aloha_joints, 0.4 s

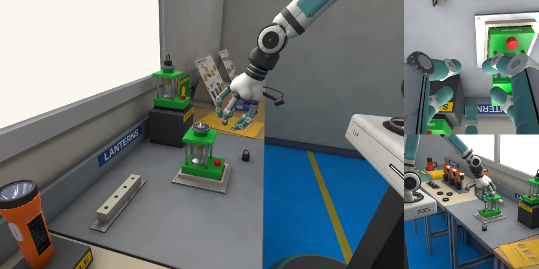R joints 15 5 133 0 22 -42, 500 -114 178, 33 -9 -94, 84 47 25, 52, tips 0 -34 146, 33 -10 147, 20 27 147, -20 28 146, -32 -11 146. Torso joints 657. Camera 492 548 428, 13 -89 -43, -98 -17 5
[0.256, 0.093, 2.325, -0.001, 0.375, -0.734, 0.33, 0.000, -0.034, 0.146, 0.033, -0.010, 0.147, 0.020, 0.027, 0.147, -0.020, 0.028, 0.146, -0.032, -0.011, 0.146, 0.657]

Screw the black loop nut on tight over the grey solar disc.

[0.409, 0.102, 2.470, 0.007, 0.207, -1.136, 0.33, 0.000, -0.034, 0.146, 0.032, -0.011, 0.147, 0.019, 0.027, 0.147, -0.020, 0.027, 0.147, -0.032, -0.011, 0.146, 0.657]
